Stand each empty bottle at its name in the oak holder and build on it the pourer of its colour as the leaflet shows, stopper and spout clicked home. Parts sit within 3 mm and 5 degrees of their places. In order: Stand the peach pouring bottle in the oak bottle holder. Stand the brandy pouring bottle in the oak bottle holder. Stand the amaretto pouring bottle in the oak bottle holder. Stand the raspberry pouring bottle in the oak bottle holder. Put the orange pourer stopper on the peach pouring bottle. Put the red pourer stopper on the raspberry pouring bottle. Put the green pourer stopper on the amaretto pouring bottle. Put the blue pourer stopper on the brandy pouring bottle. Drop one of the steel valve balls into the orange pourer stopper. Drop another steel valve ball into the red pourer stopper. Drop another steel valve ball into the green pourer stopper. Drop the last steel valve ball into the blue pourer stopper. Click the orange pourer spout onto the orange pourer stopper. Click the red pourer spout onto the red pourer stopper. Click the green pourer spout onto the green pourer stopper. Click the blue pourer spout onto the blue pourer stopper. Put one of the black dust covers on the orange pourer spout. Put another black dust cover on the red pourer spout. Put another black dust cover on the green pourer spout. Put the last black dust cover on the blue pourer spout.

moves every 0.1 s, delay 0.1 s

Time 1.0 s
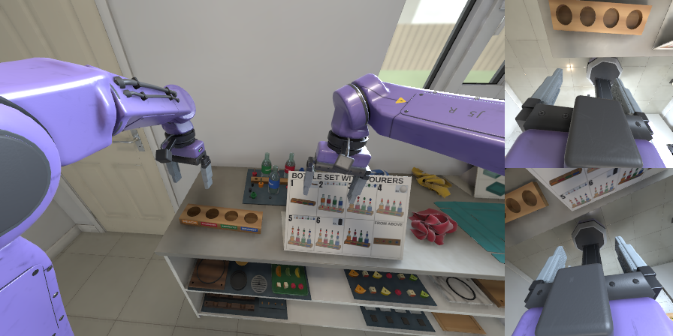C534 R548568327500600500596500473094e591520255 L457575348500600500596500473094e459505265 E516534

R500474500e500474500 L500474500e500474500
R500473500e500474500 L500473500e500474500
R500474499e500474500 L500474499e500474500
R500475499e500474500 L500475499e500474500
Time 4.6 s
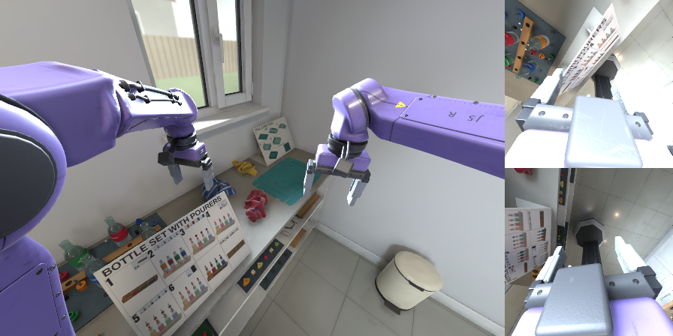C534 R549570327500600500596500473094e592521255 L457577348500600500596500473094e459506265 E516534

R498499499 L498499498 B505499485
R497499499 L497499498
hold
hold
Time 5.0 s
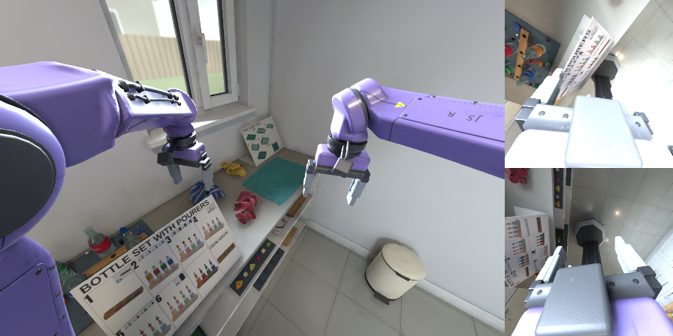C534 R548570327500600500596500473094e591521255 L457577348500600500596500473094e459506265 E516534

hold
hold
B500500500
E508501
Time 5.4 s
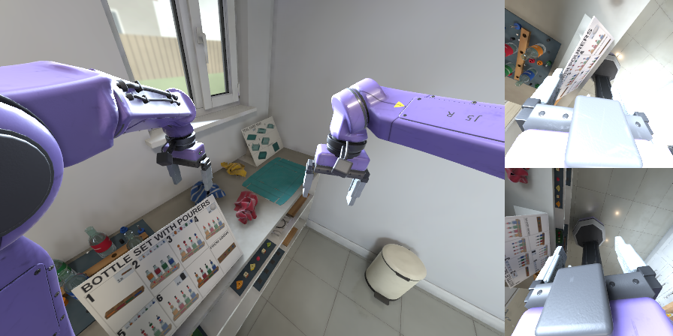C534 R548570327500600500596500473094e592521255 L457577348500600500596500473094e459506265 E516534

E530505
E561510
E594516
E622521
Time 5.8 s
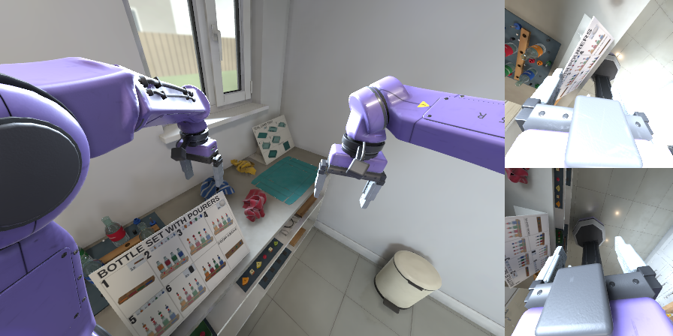C536 R563569319500600500591500459094e595521242 L476576353500600500591500459094e465505272 E524535

E641524
E649525
E645524
E630522
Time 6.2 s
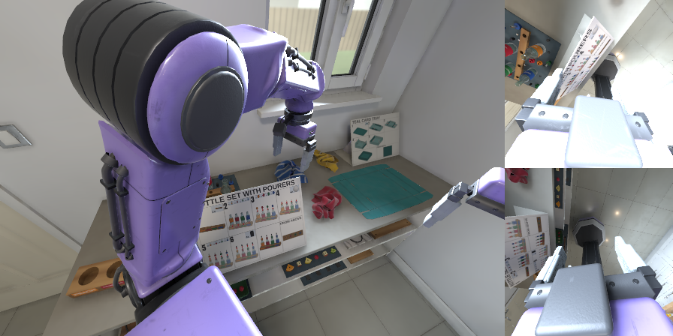C542 R606567263500600500546500411094e583518182 L559574344500600500546500411094e500503286 E563542

E604517
E570512
hold
hold
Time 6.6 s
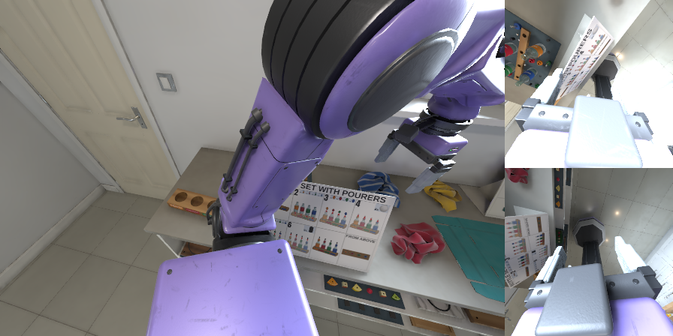C546 R611566226500600500512500401094e562517158 L595573318500600500512500401094e520502284 E583545

hold
hold
hold
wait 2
L496505509500501500460
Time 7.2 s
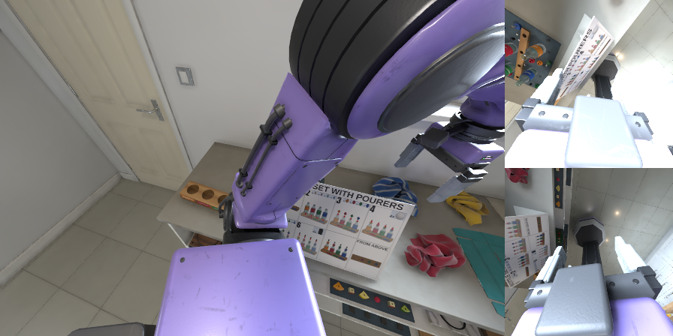C546 R611566222500600500509500400094e559517156 L598573315500600500509500400094e522502284 E585546

L492510518500503500460
L487518531500505500460
L484522539500507500487
L481526546500508500500
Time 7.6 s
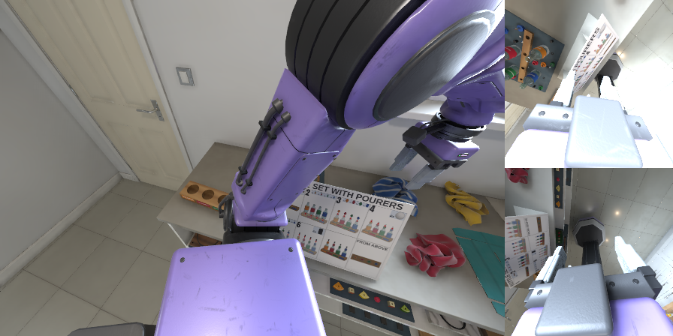C546 R611566222500600500509500400094e559517156 L594579326500600500502500400046e522501289 E585546

L479528549500509500500e502500525
L478529550500509500500e506502521
L479529550501508500500e514505513
L479529550501508500500e517507513
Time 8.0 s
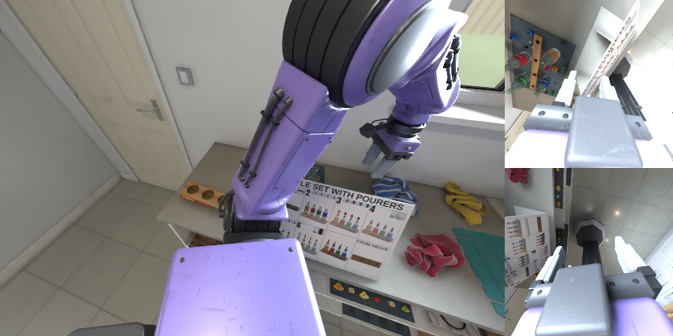C546 R611566222500600500509500400094e559517156 L587589343500600499492499400046e524502296 E585546

L479529551501508500500e514507521
L479530551501509500500e509508531
L479531551501509500500e506509536
L479533549501508500500e505511538
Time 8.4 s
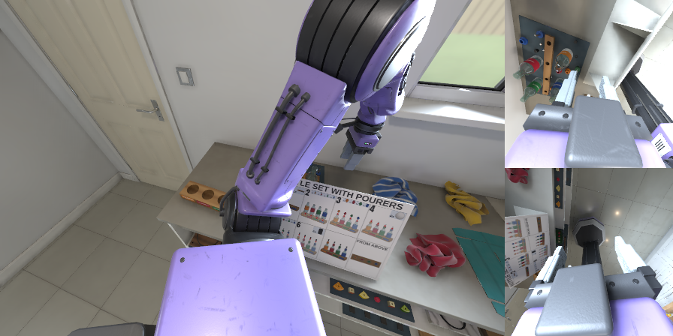C546 R611566222500600500509500400094e559517156 L580598359500600499483499402046e527504306 E585546

L480535548501508500500e505513539
L481538545501508499500e505516540
L483540541501507499500
L487540532501505500500
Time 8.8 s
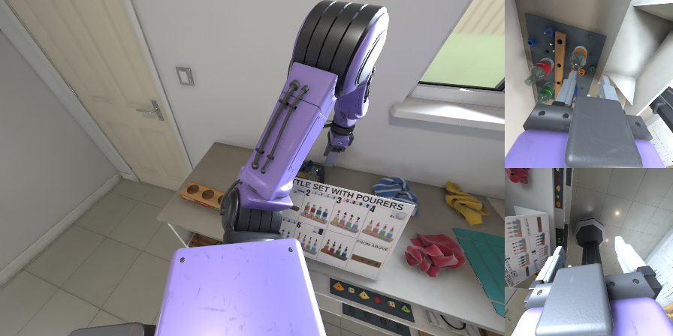C546 R611566222500600500509500400094e559517156 L573613376500600499472499404046e529510321 E585546

L491537523501503500500
L495530512501502500500
L499522505
L500513500
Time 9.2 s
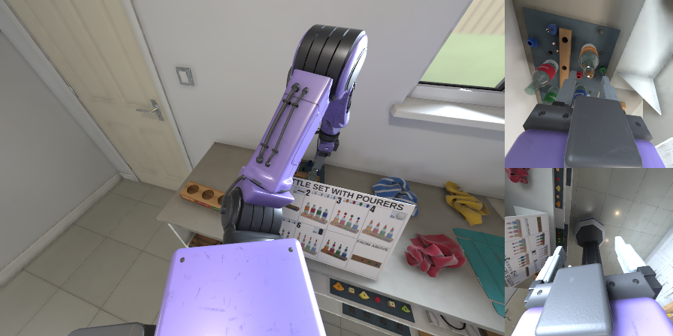C546 R611566222500600500509500400094e559517156 L571623380500600500470500405046e532515328 E585546

L500507499
hold
L500501500
hold
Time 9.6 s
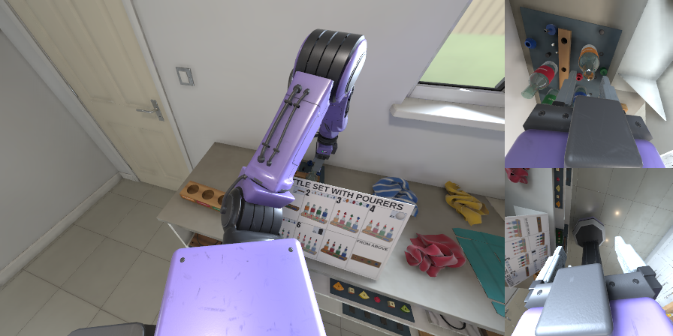C546 R611566222500600500509500400094e559517156 L571625380500600500470500405046e532516329 E585546

hold
L500510500
L500520500
L500526500
L500523500
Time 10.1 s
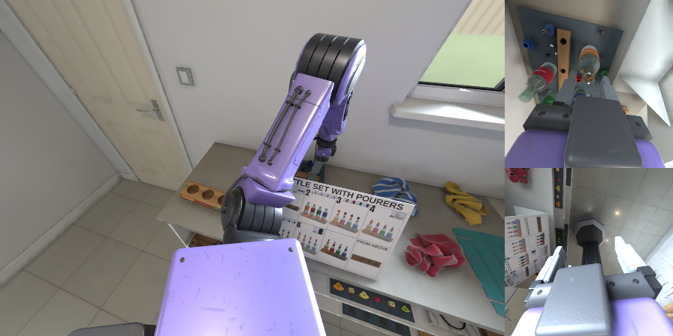C546 R611566222500600500509500400094e559517156 L571630380500600500470500405046e534519331 E585546

L500516500
L500509500
L500504499
hold
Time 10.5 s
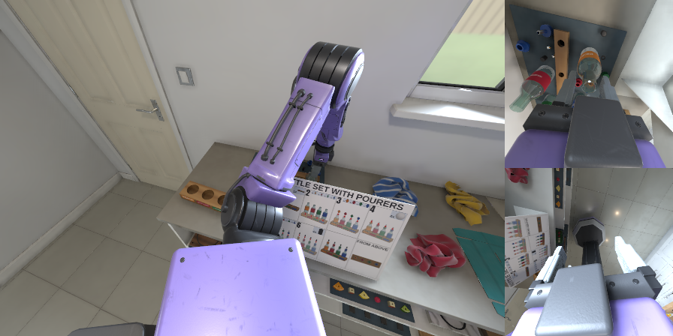C546 R611566222500600500509500400094e559517156 L571635380500600500470500405046e535521333 E585546

hold
hold
L500500500500500500460
L500499500500500500460
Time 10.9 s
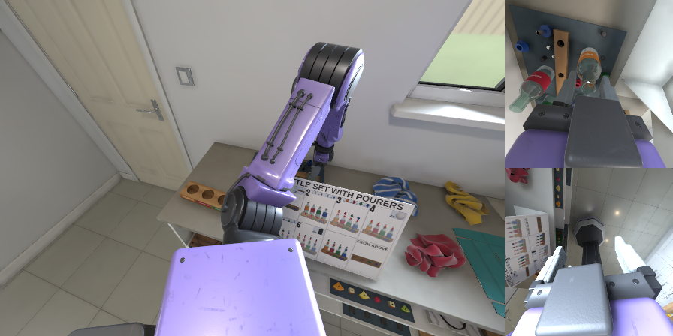C546 R611566222500600500509500400094e559517156 L571635380500600500470500405025e535521332 E585546

L500499500500500500471
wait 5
L499498499
hold
hold
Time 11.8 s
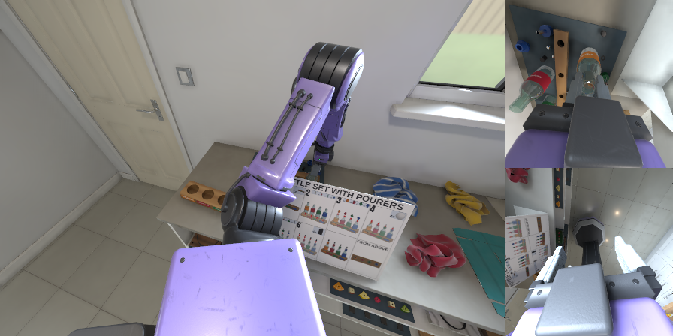C546 R611566222500600500509500400094e559517156 L571635380500600500470500405025e535520332 E585546

hold
L499488500
L498475500
L494459500500498500500
L488449499500496500500
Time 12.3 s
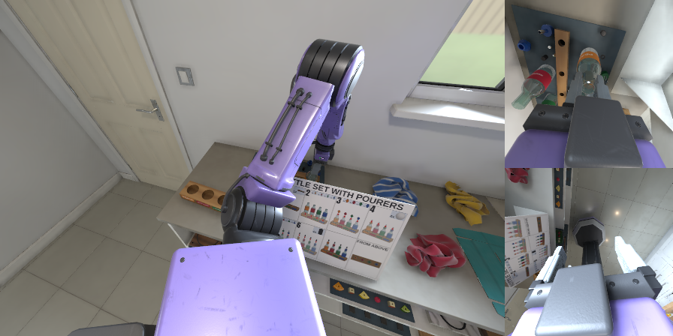C546 R611566222500600500509500400094e559517156 L570628380500600500471500404025e532517329 E585546

L478445498500493500500e477473474
L467446498500490500500e482474466
L455454498500486500500e491478460
L447462499500483500500e499483459
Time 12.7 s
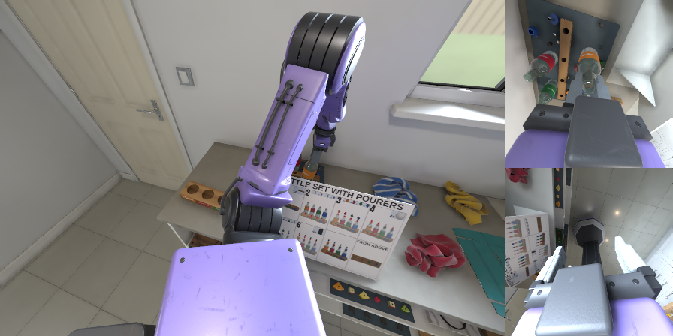C546 R611566222500600500509500400094e559517156 L562611380500600500479500402025e526508319 E585546

L441471498500480501500e506489462
L438478498500479501500e511495467
L435485498500478501500e516501475
L434491498500478500500e518504483
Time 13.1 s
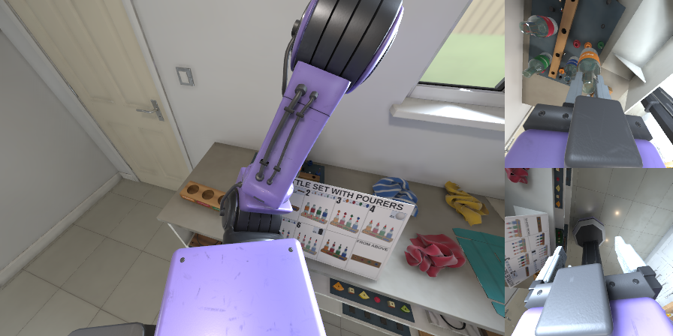C546 R611566222500600500509500400094e559517156 L539601379500600500506500400025e528505307 E585546

L433496499500478500500e513504493
L433499498500478501500e511506502
L432502498500478501500e505505510
L432505498500478501500e498503516
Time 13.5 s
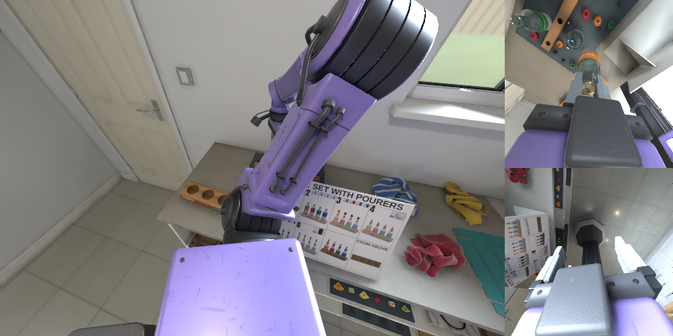C546 R611566222500600500509500400094e559517156 L516601379501600500532500405025e532506306 E585546

L433507498500478501500e490501521
L433509498500478501500e488502525
L433509498500478501500e493507530
L432510497500478501500e491509534
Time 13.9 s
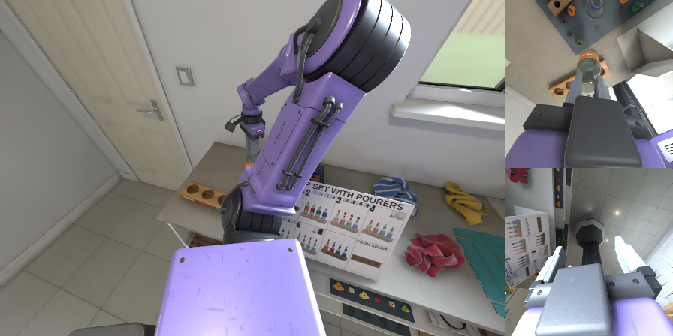C546 R611566222500600500509500400094e559517156 L496603378501600500553500415025e528507315 E585546

L433510498500478501500e487510536
L433511498500479501500e486514540
L433511498499479501500e483517542
L432511498500478501500e482522545
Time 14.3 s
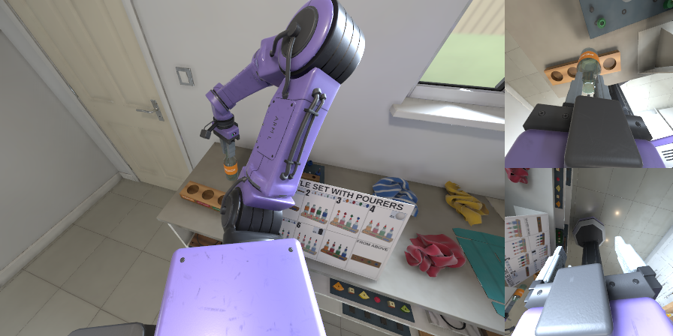C546 R611566222500600500509500400094e559517156 L473607378501600500573499432025e523511328 E585546

L433512497500478501500e479527546
L433513497500478501500e479535548
L434514497500479501500e477542549
L435515498500479501500e475548548
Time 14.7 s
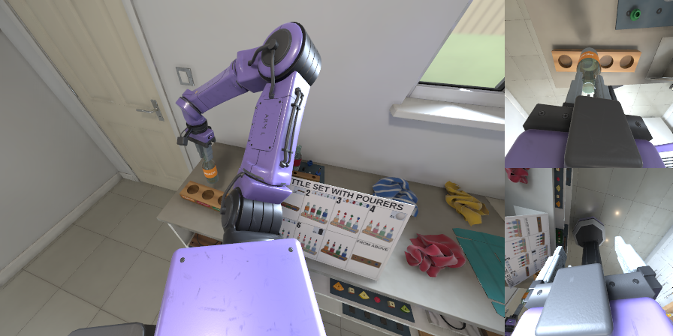C546 R611566222500600500509500400094e559517156 L450611377501600500589499454025e515522344 E585546

L443517498500482502500e475548541
L455520498499486502500e478546533
L472520499500491501500e487538523
L487518499e495528515
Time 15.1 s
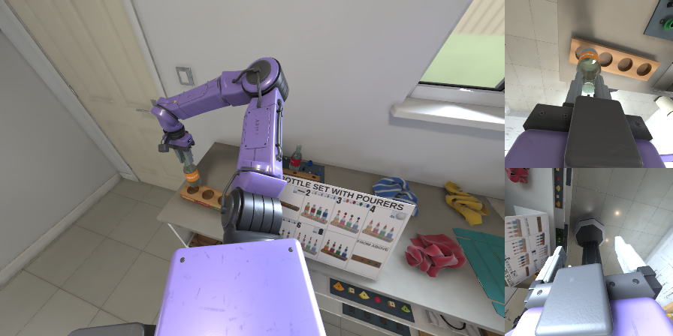C546 R611566222500600500509500400094e560517156 L431618376501600500596499473025e508537356 E585546

L496512499e499517508
L500507499
hold
hold
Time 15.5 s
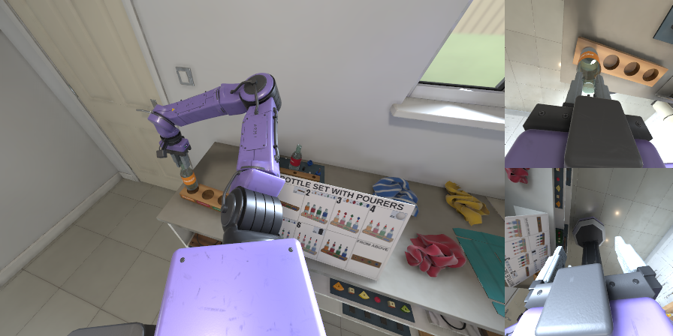C546 R611566222500600500509500400094e559517156 L429622376500600500597500475025e507541359 E585546

hold
hold
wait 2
L500500499
hold
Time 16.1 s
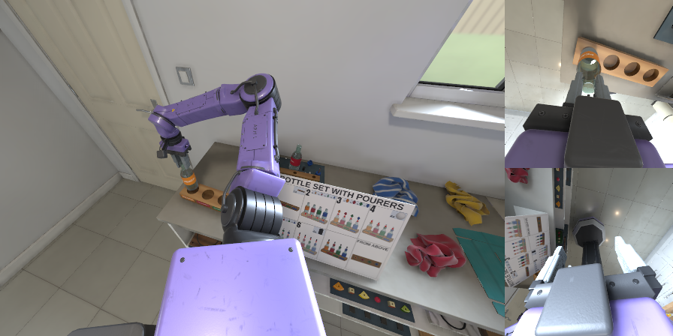C546 R611565222500600500509500400094e559517156 L429622376500600500597500475025e507541359 E585546

hold
L500504499
L500508498
L500512498
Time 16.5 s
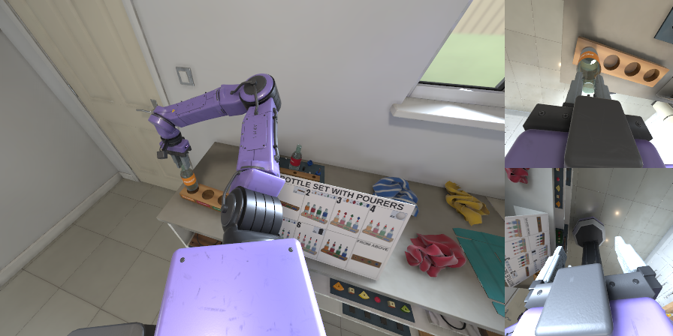C546 R611565222500600500509500400094e559517156 L429624376500600500597500475025e507542359 E585546

L500514499e500511505
L500516499e500514506
L500517500e500515506
L500517499e498508503
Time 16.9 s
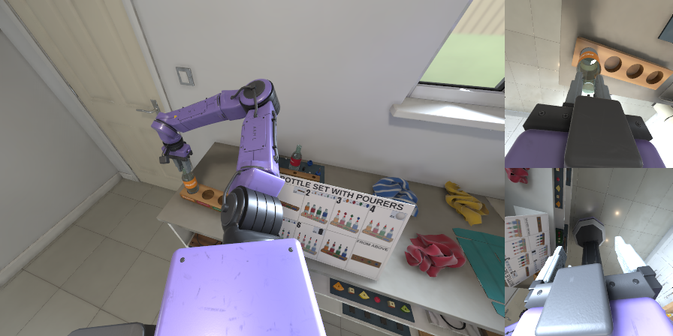C546 R611566222500600500509500400094e559517156 L429629376500600500597500475025e507546361 E585546

L500514500e497506502
L500510499
L500507499
hold
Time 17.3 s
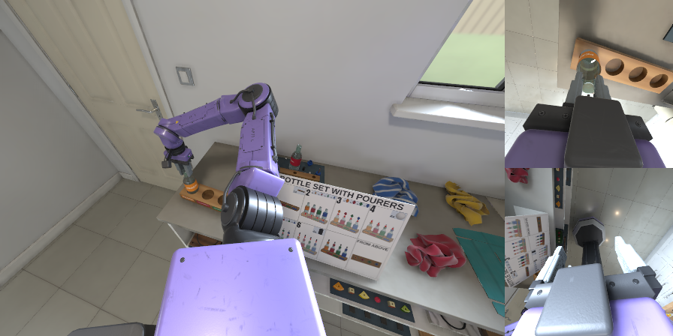C546 R611566222500600500509500400094e559517156 L429634376500600500597500475025e506548361 E585546

hold
hold
hold
L500501500499500500521
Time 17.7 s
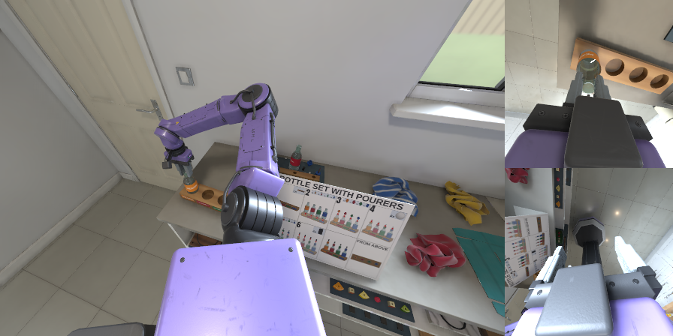C546 R611566222500600500509500400094e559517156 L429634376500600500597500475025e506548361 E585546

hold
hold
L500500500
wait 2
L500489500
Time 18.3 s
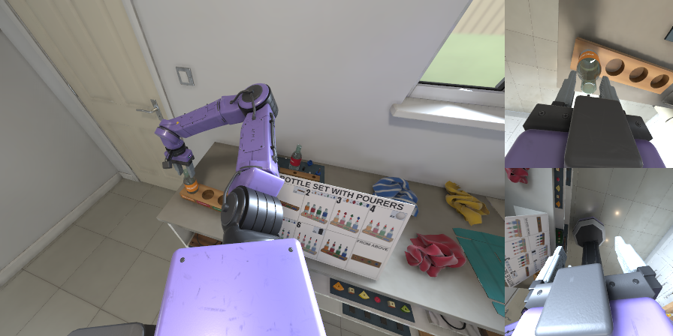C546 R611566222500600500509500400094e559517156 L429634376500600500597500475046e506548361 E585546

L501476500
L507462501
L517456502499499500500
L533458506498498500500
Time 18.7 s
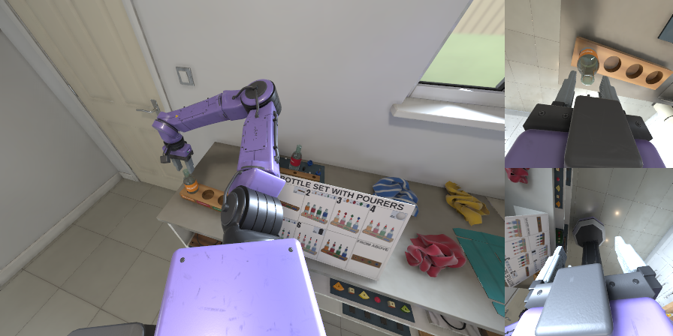C546 R611565222500600500509500400094e559517156 L432623376500600500597500475046e510543359 E585546

L547466508497497500500
L557477510496497501500e546481478
L562485511496496501500e547486476
L564492512496496500500e545490475
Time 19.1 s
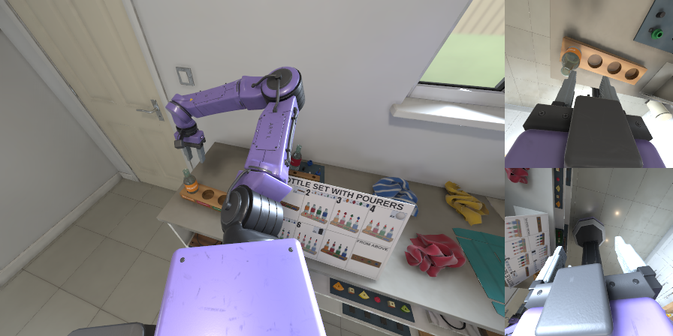C546 R611566222500600500509500400094e559517156 L449614380499600496598501479046e525536352 E585546

L565496512496496500500e540492474
L565499511496496500500e537494474
L566501511495496500500e533496474
L566502511496496500500e529497475
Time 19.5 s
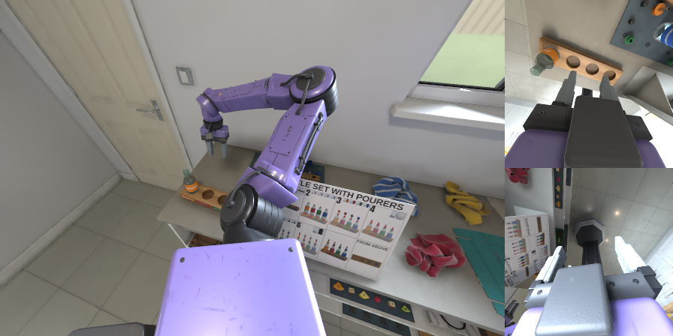C546 R611566222500600500509500400094e559517156 L475613384498600491599501485046e539533342 E585546

L566503512496496500500e525498477
L566504512496496500500e522499479
L565505512496496499500e518500482
L565506511496496499500e515501484
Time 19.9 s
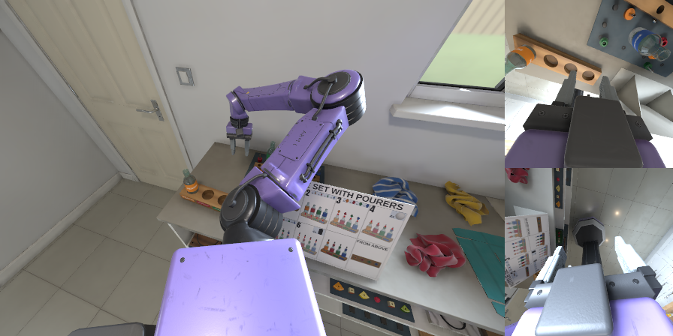C546 R611566222500600500509500400094e559517156 L494614388498599487599501489046e547533334 E585546

L565506511496496499500e513502487
L565508511496497500500e511504490
L564509512496497500500e508505494
L556513510497497499500e506507498
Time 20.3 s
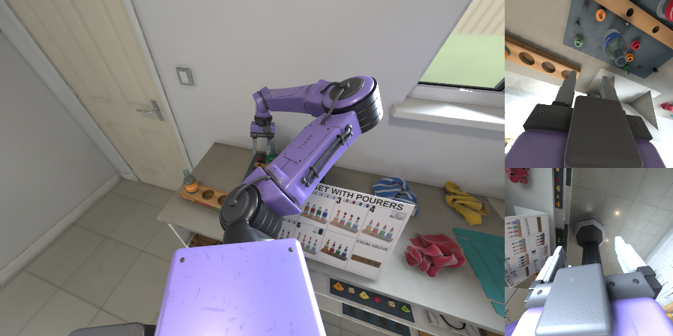C546 R611566222500600500509500400094e559517156 L517616392498598482600501493046e552535330 E585546

L545515508497497499500
L527517505
L513517502
L504513501
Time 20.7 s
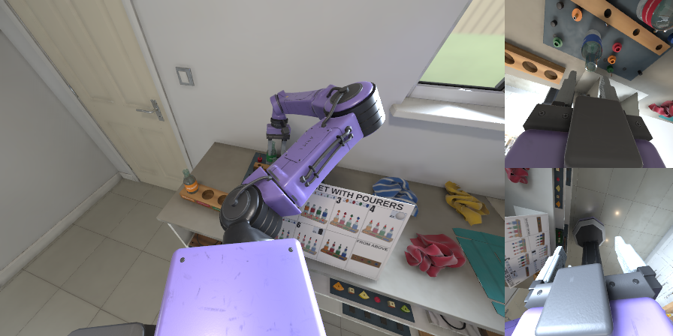C546 R611566222500600500509500400094e559517156 L529623394499598479600500496046e553537331 E585546

L501508500
hold
hold
hold
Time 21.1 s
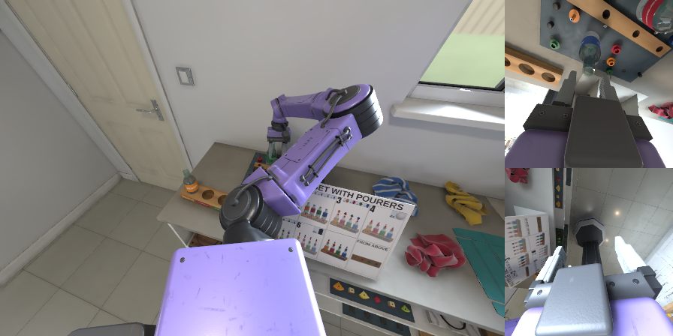C546 R611566222500600500509500400094e559517156 L529624394499598479600500496046e553538332 E585546

L499511499
L498522499e504513505
L499528499
L500525500
L500517500
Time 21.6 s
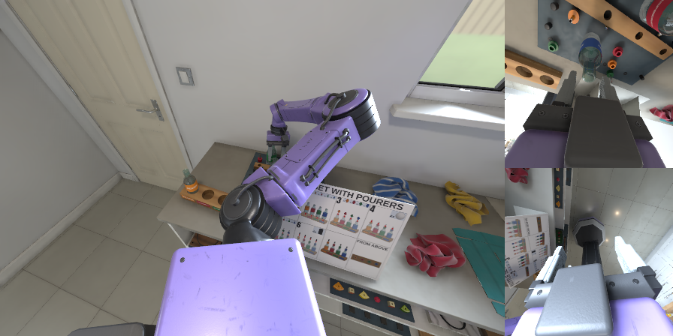C546 R611566222500600500509500400094e559517156 L529631394499598479600500496046e554542334 E585546

L500510499
hold
hold
L500500500
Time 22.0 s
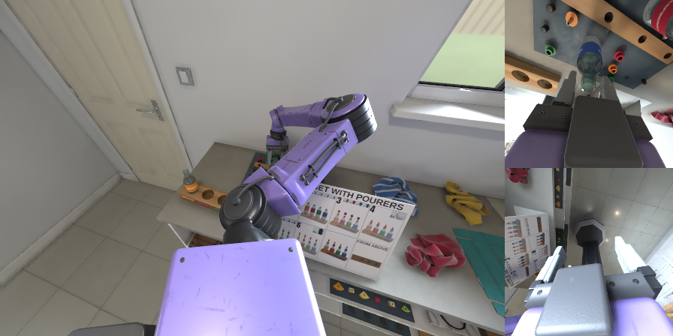C546 R611566222500600500509500400094e559517156 L529635394499598479600500496046e554543334 E585546

hold
hold
hold
L500499500500500500460
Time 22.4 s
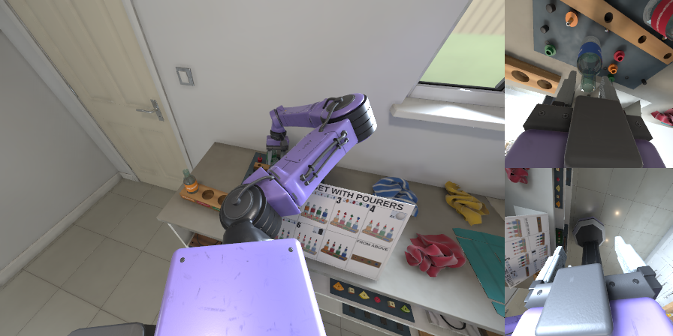C546 R611566222500600500509500400094e559517156 L529635394499598479600500496046e554543334 E585546

L500499500500500500460
L500500500500500500465
hold
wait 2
L497491497500499500500
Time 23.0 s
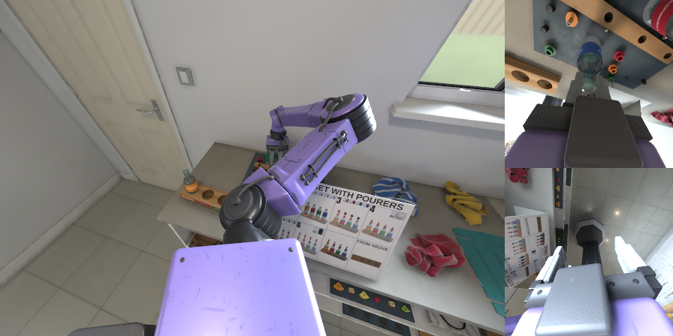C546 R611566222500600500509500400094e559517156 L529635394499598479600500496026e554543335 E585546

L493482493500498500500
L484475483500496500500
L474474472500494500500e502482482
L466475463500493500500e503482480
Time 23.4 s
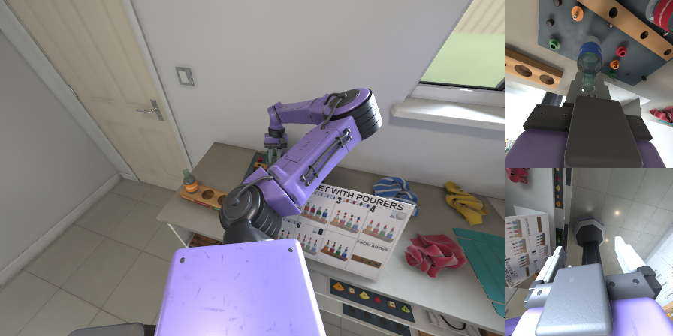C546 R611566222500600500509500400094e559517156 L524628389500598479600500500026e554538330 E585546

L462478459500492500500e503484481
L460481457499491501500e501485483
L459483457499491501500e500487486
L458485456499491501500e499489488
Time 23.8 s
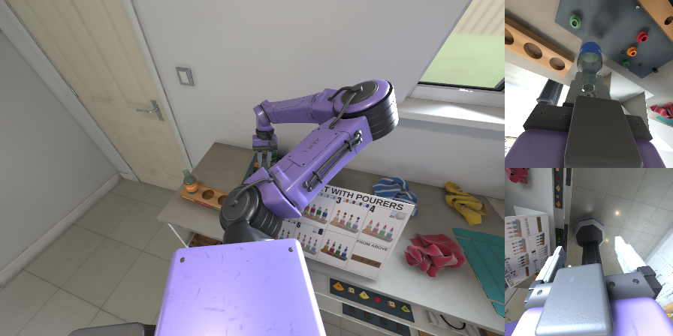C546 R611566222500600500509500400094e559517156 L510621375502598480599500510025e554533324 E585546

L458486456499491500500e498491492
L458488455499490500500e497494496
L459490456499491500500e496496501
L465498462499492500500e497500506
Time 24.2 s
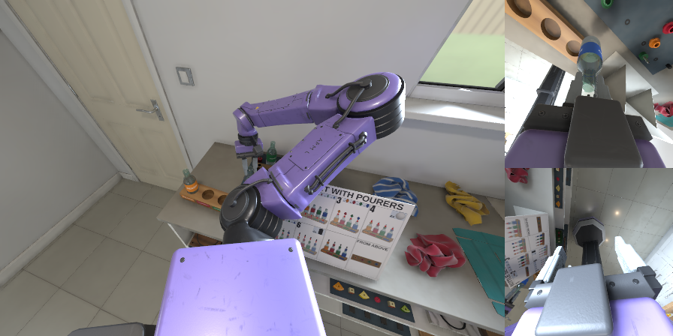C546 R611566222500600500509500400094e559517156 L494616358505598480597499523026e553530322 E585546

L473507471499494501500e496503511
L483513483500496501500e497505512
L492515492
L498511497
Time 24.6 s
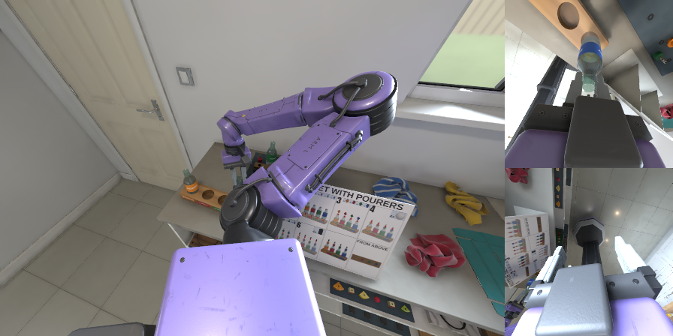C546 R611566222500600500509500400094e559517156 L489620352506598480596500527026e552531326 E585546

L500506499
L500502500
hold
hold
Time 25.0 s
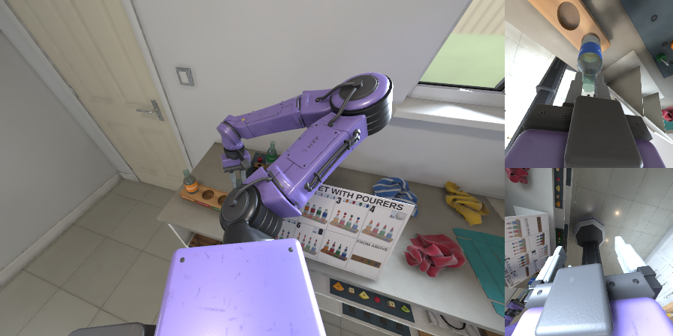C546 R611566222500600500509500400094e559517156 L489622352506598480596500527026e552532327 E585546

hold
L500504500
L499508499
L499512499
L499514499
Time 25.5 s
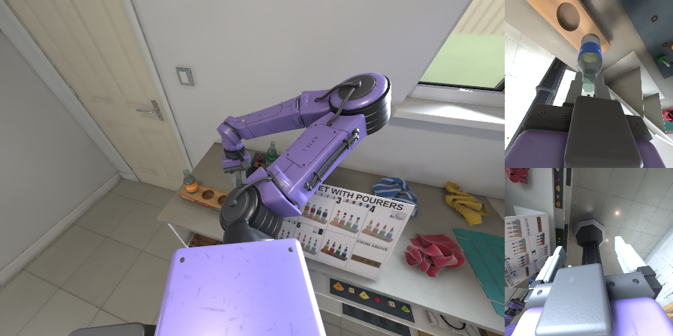C546 R611566222500600500509500400094e559517156 L489625352506598480596500527026e551532328 E585546

L500516500
L500517500
L500516500e498508509
L500514499
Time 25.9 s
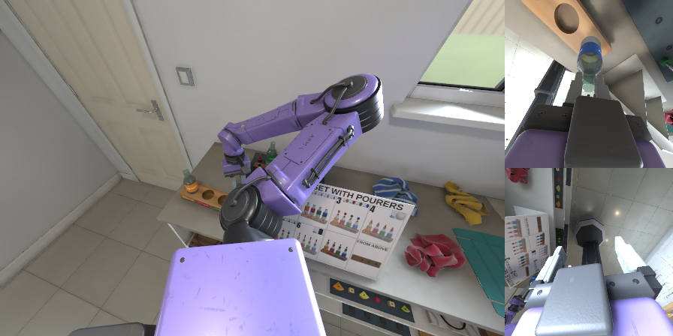C546 R611566222500600500509500400094e559517156 L489631352506598480596500527026e550534331 E585546

L500510500
L500507499
hold
hold
